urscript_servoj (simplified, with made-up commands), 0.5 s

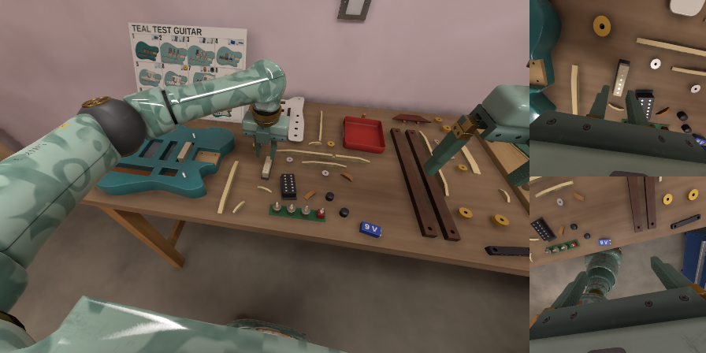R joints 115 61 -88 120 -117 125 -163, 393 -266 1120, 0 0 -100, 0 -100 0, 110. L joints 84 16 -81 73 112 -112 89, 553 82 936, 0 1 -100, -4 -100 -1, 30. Torso joints 332. Base. Head 10 52. Camera 142 13 1361, 61 11 -79, 17 -98 0
right: servoj([2.0115, 1.0585, -1.5382, 2.1026, -2.0459, 2.1872, -2.8368])
right: rq_move(0)
left: servoj([1.4600, 0.2851, -1.4072, 1.2738, 1.9570, -1.9526, 1.5598])
left: rq_move(185)
set_torso([0.332])
set_base([0.000, 0.000, 0.0000])
set_head([0.1742, 0.9067])

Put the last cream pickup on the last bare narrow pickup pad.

right: servoj([2.0116, 1.0580, -1.5377, 2.1034, -2.0456, 2.1876, -2.8356])
left: servoj([1.3958, 0.2507, -1.4071, 1.1992, 1.8645, -1.8779, 1.5018])
set_head([0.1725, 0.9079])
